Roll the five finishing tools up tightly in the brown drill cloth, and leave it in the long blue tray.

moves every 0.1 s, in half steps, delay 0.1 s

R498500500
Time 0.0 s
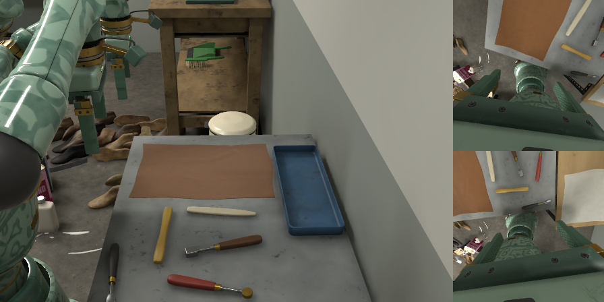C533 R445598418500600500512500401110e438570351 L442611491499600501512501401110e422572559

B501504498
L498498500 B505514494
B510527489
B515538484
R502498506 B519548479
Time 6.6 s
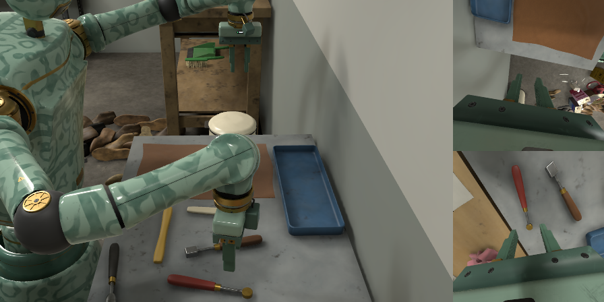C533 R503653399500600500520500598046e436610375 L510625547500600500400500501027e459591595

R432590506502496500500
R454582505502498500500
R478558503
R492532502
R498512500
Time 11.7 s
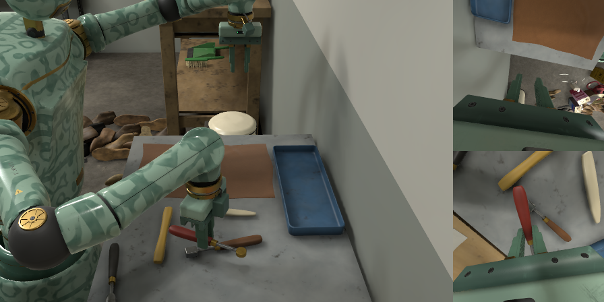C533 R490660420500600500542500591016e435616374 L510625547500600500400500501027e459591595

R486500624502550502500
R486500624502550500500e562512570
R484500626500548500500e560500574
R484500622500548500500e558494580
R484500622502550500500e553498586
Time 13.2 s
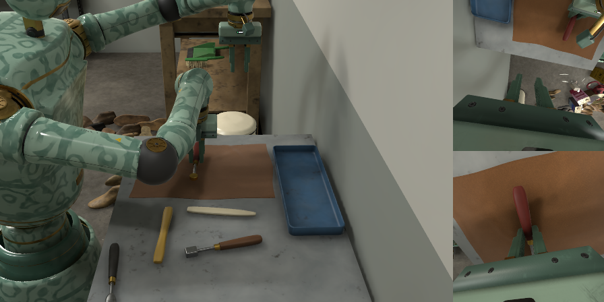C533 R481670502499600500600501500016e466623432 L510625547500600500400500501027e459591595

R500510500
hold
R498500498
hold
hold
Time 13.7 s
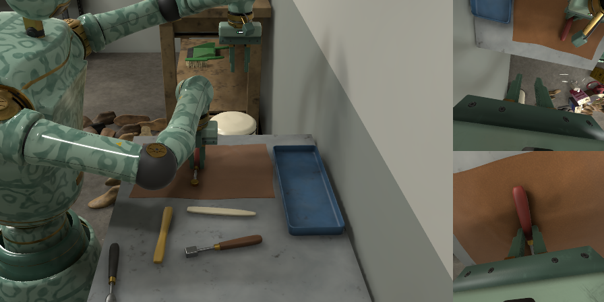C533 R481674502499600500600501500016e465625432 L510625547500600500400500501027e459591595

hold
hold
R500498500500500500510
R500498500500500500508
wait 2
R498478500
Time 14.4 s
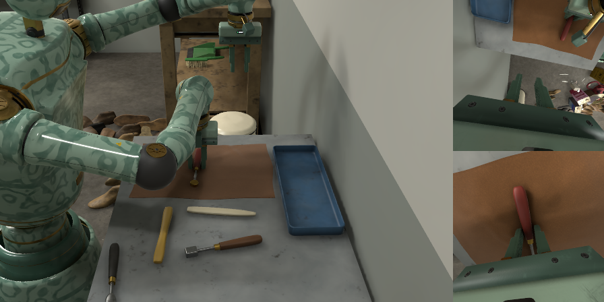C533 R481674502499600500600501500024e465625432 L510625547500600500400500501027e459591595

R498440500
R496422490
R491426470500498500500
R480448441500496500503
R469470409500494500500
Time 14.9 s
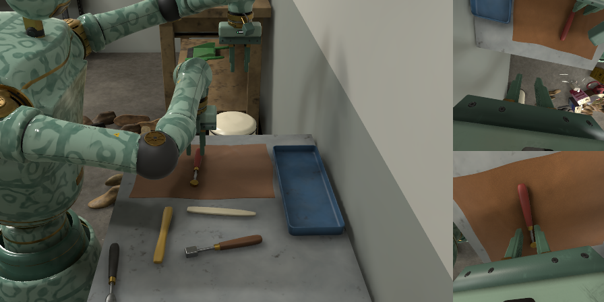C533 R480660500500600500600500500024e467616429 L510625547500600500400500501027e459591595

R463484387500494500503
R462490381500494500500
R460490383498492502503
R460490383498492502500
R460490381498492502500
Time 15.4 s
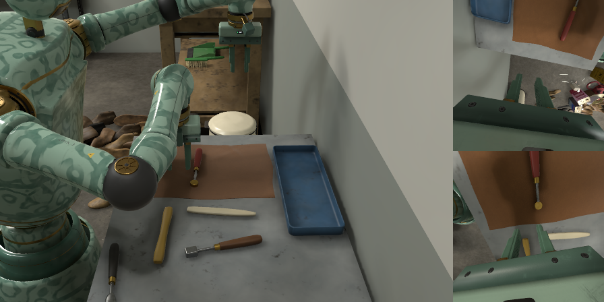C533 R471655472500600501600500506033e459614401 L510625547500600500400500501027e459591595

R460490381498494502500
R460490381498494502505
R462490381498492500500
R460490381498492500503
R460488381498492502500
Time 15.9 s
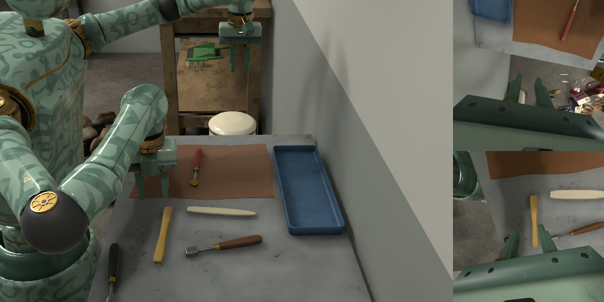C533 R461652440500600500599500513038e435610374 L510625547500600500400500501027e459591595

R462488381498492502500
R462490381498494500500
R462490385498494500505
R463490389498494502500
R471492413498494502500
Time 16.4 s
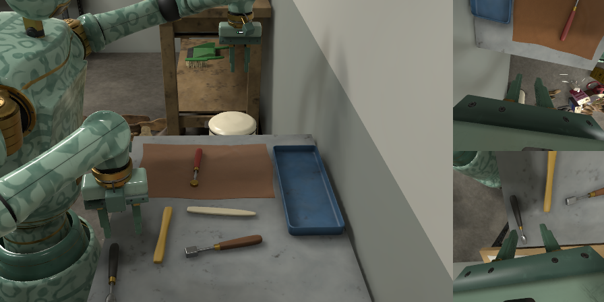C533 R450649409500600500598500519046e399605360 L510625547500600500400500501027e459591595

R484496449
R493498478
hold
hold
hold
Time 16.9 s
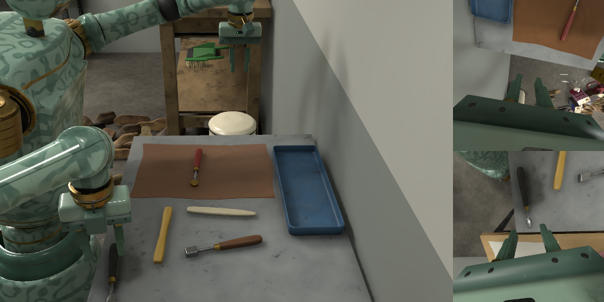C533 R446648397500600500598500522046e385603359 L510625547500600500400500501027e459591595

hold
R493544534500506500500
R484588564500512500500
R484598560502510498500
R489586538502506498500
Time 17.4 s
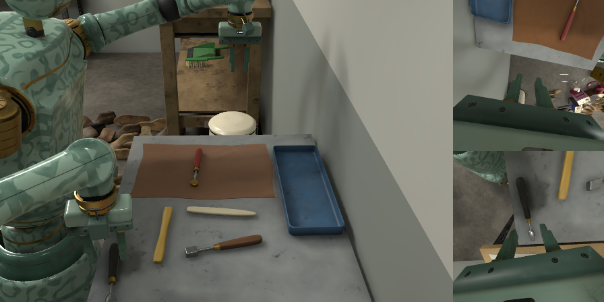C533 R445660405499600499599501517046e388604359 L510625547500600500400500501027e459591595

R493566518
R498544506
R498524502
R498512500500500500460
R498504500500500500460
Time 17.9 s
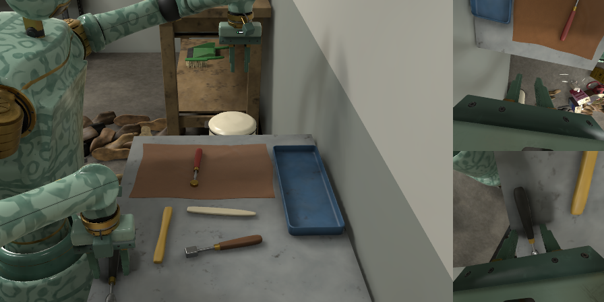C533 R444674408500600500599500515046e392606359 L510625547500600500400500501027e459591595

R500500500500500500462
hold
hold
hold
R500458502
R504420508
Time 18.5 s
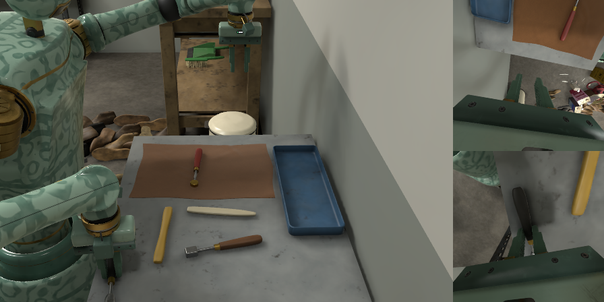C533 R444673408499600500599501515016e392606359 L510625547500600500400500501027e459591595

R519424537500502500500
R536454567500504500500
R553480592500504500500e635522526
R561494606500504500500e651520545
R563498614500506500500
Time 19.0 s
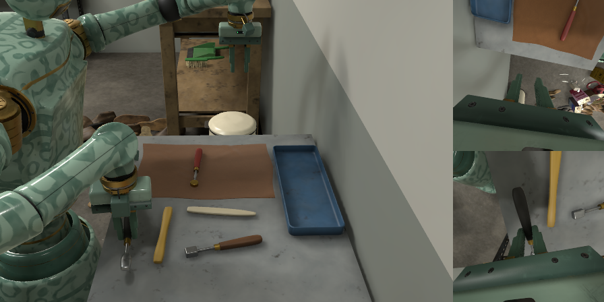C533 R453660423500600499599500512016e410608362 L510625547500600500400500501027e459591595

R560500616502506500500
R561502614502504498500
R563502614502504498500
R563500614502506498500
R563500614502506498500
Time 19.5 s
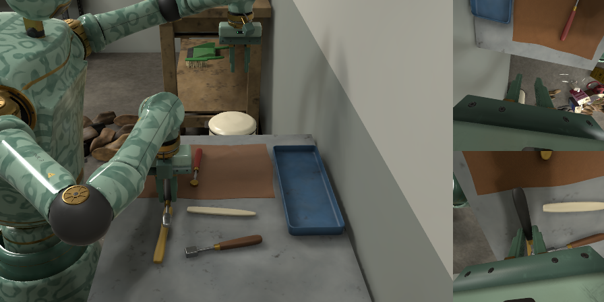C533 R470660454499600499600501508016e445613383 L510625547500600500400500501027e459591595

R563502614502506498500
R563502614
R563500614502504498500
R563500612502506498500
R563504610502506498500
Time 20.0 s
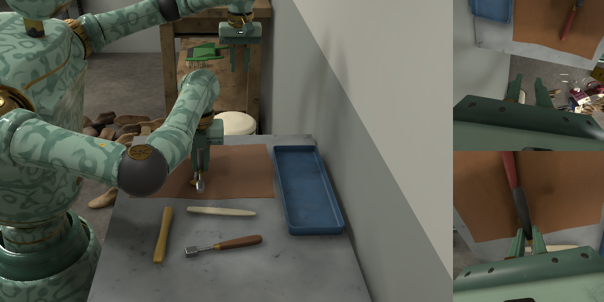C533 R487661484499600499600501503016e463614413 L510625547500600500400500501027e459591595

R557510600502504498500
R538532567
R519554533502502496500
R508554508
R502540500
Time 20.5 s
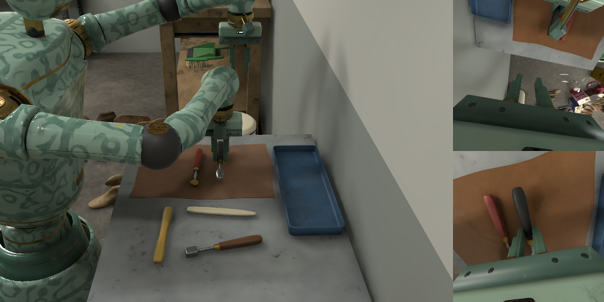C533 R497669502500600500600500499016e467616437 L510625547500600500400500501027e459591595

R500524498
R498512498500500500500
hold
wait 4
R498500498
hold
